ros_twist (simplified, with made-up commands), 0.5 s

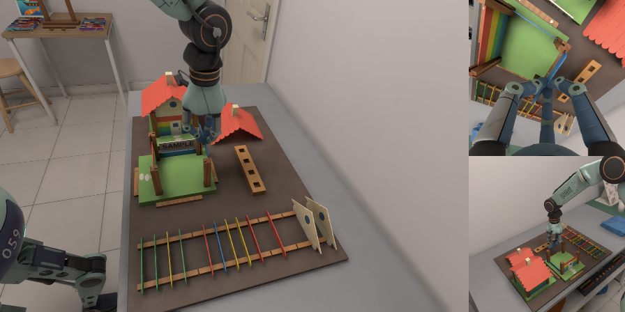R 488 107 941, -1 -1 -100, 100 0 -1, 0, tips 0 -8 146, 5 4 146, -5 4 145. Base. Camera 409 -334 1320, 25 67 -70, 96 -27 8

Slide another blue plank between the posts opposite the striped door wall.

twist: {linear: {x: -0.002, y: 0.001, z: -0.006}, angular: {x: 0.00, y: 0.00, z: -0.02}}
gripper: {position: 0.029}
thumb: {thumb_x: 0.000, thumb_y: 0.000, thumb_z: 0.000}
index: {index_x: 0.000, index_y: 0.000, index_z: 0.000}
middle: {middle_x: 0.000, middle_y: 0.000, middle_z: 0.000}
cmd_vel: {linear: {x: 0.000, y: 0.000}, angular: {z: 0.000}}
